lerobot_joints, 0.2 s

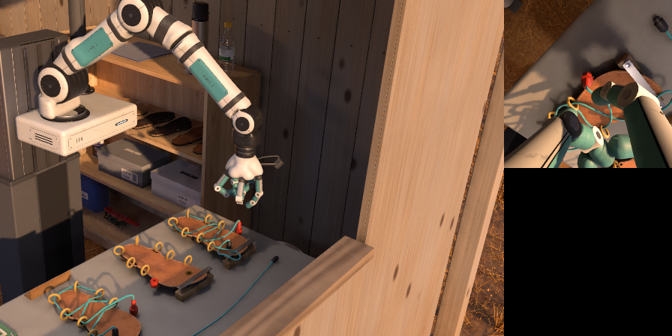R joints -10 42 91 0 47 113, 641 108 132, 0 0 -100, -21 -98 0, 37, tips 0 25 109, 19 -6 147, 16 22 108, -16 21 108, -19 -6 147. Torso joints 766. Base. Camera 1417 -1241 975, -44 79 -43, 86 51 7
{"j1.pos": -10.3, "j2.pos": 41.9, "j3.pos": 90.7, "j4.pos": 0.3, "j5.pos": 47.3, "j6.pos": 112.6, "grip.pos": 23, "thumb_x.pos": 0.0, "thumb_y.pos": 25.3, "thumb_z.pos": 109.0, "index_x.pos": 19.1, "index_y.pos": -6.3, "index_z.pos": 146.7, "middle_x.pos": 16.0, "middle_y.pos": 22.2, "middle_z.pos": 108.5, "ring_x.pos": -16.1, "ring_y.pos": 21.5, "ring_z.pos": 108.0, "little_x.pos": -19.0, "little_y.pos": -6.4, "little_z.pos": 146.6, "t1.pos": 765.7, "forward.pos": 0.0, "left.pos": 0.0, "turn_left.pos": 0.0}

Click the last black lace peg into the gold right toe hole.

{"j1.pos": -10.3, "j2.pos": 42.2, "j3.pos": 90.3, "j4.pos": 0.3, "j5.pos": 47.5, "j6.pos": 112.5, "grip.pos": 23, "thumb_x.pos": 0.0, "thumb_y.pos": 25.1, "thumb_z.pos": 109.4, "index_x.pos": 19.0, "index_y.pos": -6.6, "index_z.pos": 146.4, "middle_x.pos": 16.2, "middle_y.pos": 21.4, "middle_z.pos": 108.3, "ring_x.pos": -16.0, "ring_y.pos": 21.5, "ring_z.pos": 107.8, "little_x.pos": -19.0, "little_y.pos": -6.8, "little_z.pos": 146.2, "t1.pos": 765.7, "forward.pos": 10.3, "left.pos": -1.1, "turn_left.pos": 0.0}
